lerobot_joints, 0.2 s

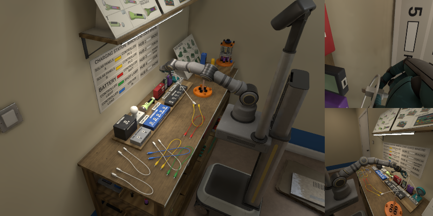R joints -14 62 -47 59 10 21 -20, 699 -200 175, 5 -70 -71, 100 4 3, 0, tips 13 30 91, 16 47 93, 5 38 52. Torso joints 571. Base. Camera 0 1216 1002, 37 -71 -60, -89 -46 0
{"j1.pos": -14.0, "j2.pos": 62.0, "j3.pos": -47.1, "j4.pos": 58.8, "j5.pos": 10.3, "j6.pos": 21.3, "j7.pos": -19.8, "grip.pos": 0, "thumb_x.pos": 13.2, "thumb_y.pos": 29.9, "thumb_z.pos": 90.7, "index_x.pos": 16.3, "index_y.pos": 46.6, "index_z.pos": 92.7, "middle_x.pos": 5.2, "middle_y.pos": 38.2, "middle_z.pos": 51.8, "t1.pos": 570.9, "forward.pos": 0.0, "left.pos": 0.0, "turn_left.pos": 0.0}

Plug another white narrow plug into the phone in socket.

{"j1.pos": -19.7, "j2.pos": 66.2, "j3.pos": -54.1, "j4.pos": 62.8, "j5.pos": 10.6, "j6.pos": 17.3, "j7.pos": -11.2, "grip.pos": 0, "thumb_x.pos": 15.8, "thumb_y.pos": 41.8, "thumb_z.pos": 84.2, "index_x.pos": 17.9, "index_y.pos": 33.8, "index_z.pos": 83.3, "middle_x.pos": 5.2, "middle_y.pos": 38.2, "middle_z.pos": 51.7, "t1.pos": 570.9, "forward.pos": 0.0, "left.pos": 0.0, "turn_left.pos": 0.0}
